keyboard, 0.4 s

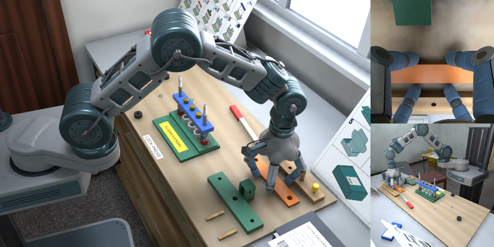R 219 794 696, 0 100 0, 31 0 95, 63, tips 0 -41 157, 41 0 158, 0 41 157, -41 0 157. Base. Camera 826, -1 66 75, 100 2 0

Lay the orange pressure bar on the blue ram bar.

> x10 thumb 0 6 0 index -7 0 0 middle 0 -6 0 ring 7 0 0
